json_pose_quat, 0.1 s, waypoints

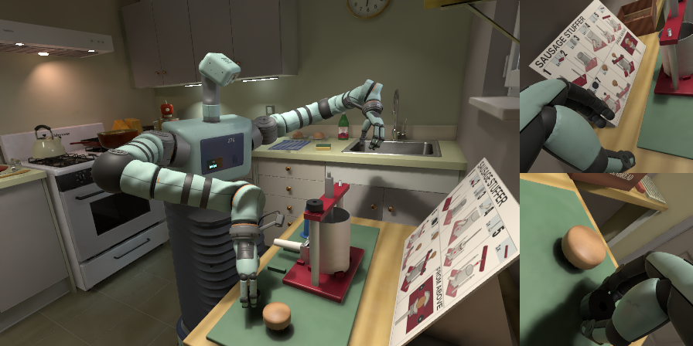R 577 -262 41, 0 0 -100, 71 -70 0, 27, tips 13 18 104, 18 59 105, 3 57 105. L 509 301 261, -15 -31 -94, -91 42 0, 39, tips 13 -13 104, 18 -65 106, 4 -65 105. Base. Camera 976 -551 448, -74 61 -28, 65 76 -6
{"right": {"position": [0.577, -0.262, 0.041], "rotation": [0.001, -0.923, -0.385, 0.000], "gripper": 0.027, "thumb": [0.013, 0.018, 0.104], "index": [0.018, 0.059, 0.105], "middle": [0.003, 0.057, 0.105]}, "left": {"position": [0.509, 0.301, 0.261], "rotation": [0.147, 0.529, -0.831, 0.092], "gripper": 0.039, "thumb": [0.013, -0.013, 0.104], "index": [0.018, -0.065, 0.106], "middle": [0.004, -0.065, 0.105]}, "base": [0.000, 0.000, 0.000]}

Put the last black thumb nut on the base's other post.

{"right": {"position": [0.576, -0.249, 0.071], "rotation": [-0.001, -0.907, -0.422, 0.001], "gripper": 0.012, "thumb": [0.014, 0.032, 0.101], "index": [0.017, 0.049, 0.103], "middle": [0.003, 0.053, 0.104]}, "left": {"position": [0.508, 0.302, 0.261], "gripper": 0.040, "index": [0.018, -0.066, 0.106], "middle": [0.004, -0.066, 0.105]}}
